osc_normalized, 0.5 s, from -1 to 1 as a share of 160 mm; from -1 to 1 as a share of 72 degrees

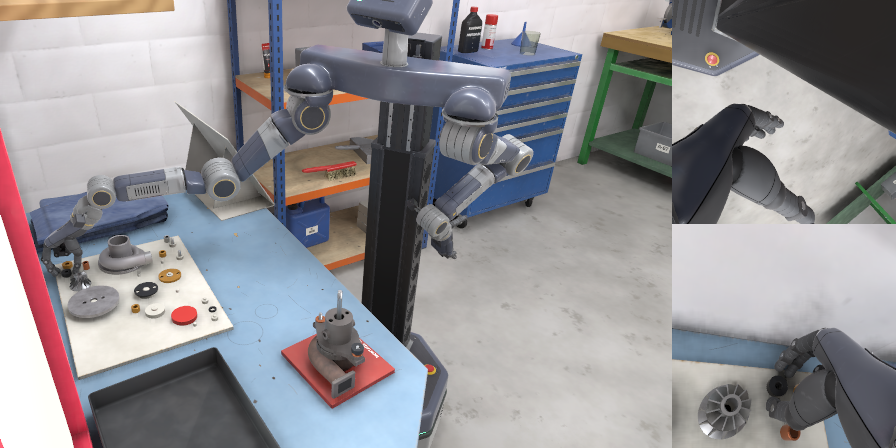R 546 -681 29, 13 7 -99, 51 -86 0, 32, tips 15 24 124, 23 71 126, 6 71 125, -10 40 66, -21 39 60. L -147 184 9, -91 39 -14, -2 29 96, 96, tips 15 12 123, 21 -106 124, 4 -106 125, -13 -107 122, -28 -104 102. Base. Camera 1327 423 869, -79 -35 -50, -42 91 3

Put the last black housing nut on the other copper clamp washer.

[0.004, 0.002, -0.008, 0.000, 0.000, 0.000, 0.51, -0.002, 0.030, -0.003, 0.000, -0.039, 0.000, 0.000, -0.032, 0.000, 0.000, 0.000, 0.000, 0.000, 0.000, 0.000, 0.000, 0.000, 0.000, 0.000, 0.000, 0.000, -1.00, 0.000, 0.000, 0.000, 0.000, 0.000, 0.000, 0.000, 0.000, 0.000, 0.000, 0.000, 0.000, 0.000, 0.000, 0.000, 0.000, 0.000, 0.000]
